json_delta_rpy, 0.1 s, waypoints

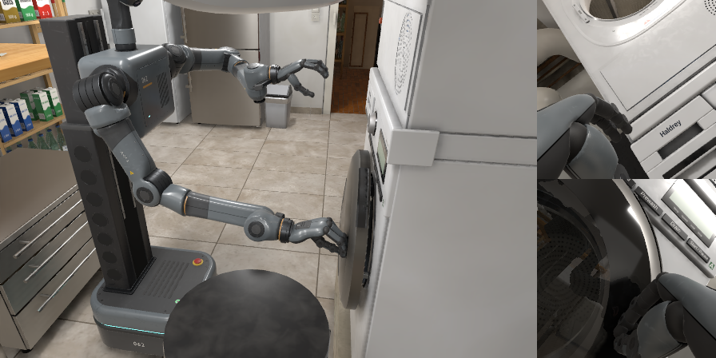R 737 -317 753, 76 -6 -64, 64 -5 76, 0, tips 16 37 123, 23 47 123, 6 48 122, -13 52 121. L 632 134 1064, 85 -7 -52, -52 5 -85, 61, tips 17 -8 123, 27 -85 125, 6 -85 124, -16 -85 121. Camera 684 -1103 1365, -15 87 -47, 99 17 0

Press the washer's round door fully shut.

{"right": {"position": {"x": 22.2, "y": -1.6, "z": -0.2}, "rotation": {"roll": -0.1, "pitch": 1.0, "yaw": 0.6}, "thumb": {"thumb_x": 1.4, "thumb_y": 5.2, "thumb_z": -1.4}, "index": {"index_x": -0.1, "index_y": 3.8, "index_z": 1.8}, "middle": {"middle_x": 0.0, "middle_y": 1.5, "middle_z": 1.8}, "ring": {"ring_x": 0.4, "ring_y": 0.2, "ring_z": 0.1}}, "left": {"position": {"x": 2.9, "y": 0.0, "z": -1.2}, "rotation": {"roll": 0.1, "pitch": 0.1, "yaw": 0.5}, "grip": 0.64, "thumb": {"thumb_x": 0.3, "thumb_y": 0.4, "thumb_z": 0.0}, "index": {"index_x": 0.1, "index_y": 0.2, "index_z": 0.0}, "middle": {"middle_x": 0.0, "middle_y": -0.3, "middle_z": 0.0}, "ring": {"ring_x": 0.0, "ring_y": -0.9, "ring_z": 0.6}}}
